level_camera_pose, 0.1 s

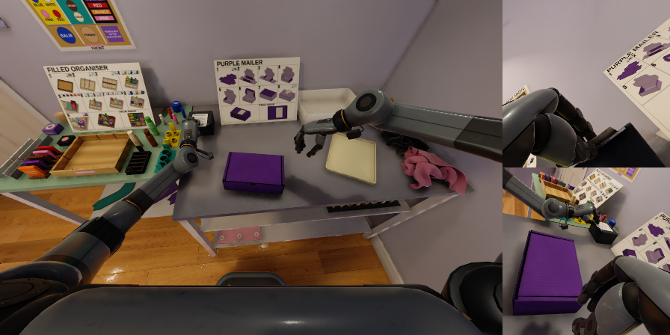R 187 429 399, -11 98 -13, -80 -1 59, 18, tips 17 30 123, 25 64 125, 6 64 124, -14 64 121. L -252 504 630, -9 50 86, 4 87 -50, 0, tips 17 -39 125, 24 -55 125, 6 -54 125, -13 -53 121. Base. Head 0 53. Camera 590, 0 80 61, 100 0 0
R547607350489598487420499559018t500500500i500500500m500500500r500500500 L437626407491550586504587450000t500500500i500500500m500500500r500500500 B500500500 E500500

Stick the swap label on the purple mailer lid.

Lt501492497i500502499m500501498r500501500
